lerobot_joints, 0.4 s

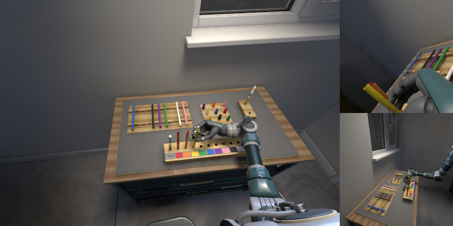R joints 5 22 13 75 105 -96 -11, 416 -184 142, -44 89 -14, 89 45 4, 7, tips 15 36 124, 24 57 125, 6 57 125, -10 42 56, -22 42 51. Torso joints 822. Base. Head -10 52. Camera 126 -18 716, 60 -11 -79, -17 -98 0
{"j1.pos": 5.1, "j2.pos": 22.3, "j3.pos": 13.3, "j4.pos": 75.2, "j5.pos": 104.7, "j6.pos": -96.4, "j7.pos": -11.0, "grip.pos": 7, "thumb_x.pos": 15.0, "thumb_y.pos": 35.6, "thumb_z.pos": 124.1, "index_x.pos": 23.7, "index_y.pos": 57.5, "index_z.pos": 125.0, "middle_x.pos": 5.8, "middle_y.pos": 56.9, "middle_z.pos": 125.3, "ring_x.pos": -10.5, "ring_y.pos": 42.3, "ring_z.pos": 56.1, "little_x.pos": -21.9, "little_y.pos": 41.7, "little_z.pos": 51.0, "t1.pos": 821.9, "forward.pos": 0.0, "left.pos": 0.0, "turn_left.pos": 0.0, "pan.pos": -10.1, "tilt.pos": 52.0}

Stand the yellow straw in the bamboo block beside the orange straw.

{"j1.pos": 5.8, "j2.pos": 22.0, "j3.pos": 12.7, "j4.pos": 71.8, "j5.pos": 104.1, "j6.pos": -96.7, "j7.pos": -14.0, "grip.pos": 0, "thumb_x.pos": 15.0, "thumb_y.pos": 47.6, "thumb_z.pos": 120.1, "index_x.pos": 22.7, "index_y.pos": 51.9, "index_z.pos": 123.0, "middle_x.pos": 5.6, "middle_y.pos": 49.6, "middle_z.pos": 121.8, "ring_x.pos": -10.5, "ring_y.pos": 43.2, "ring_z.pos": 56.1, "little_x.pos": -21.2, "little_y.pos": 40.9, "little_z.pos": 51.8, "t1.pos": 821.9, "forward.pos": 0.0, "left.pos": -0.1, "turn_left.pos": 0.0, "pan.pos": -10.0, "tilt.pos": 52.0}
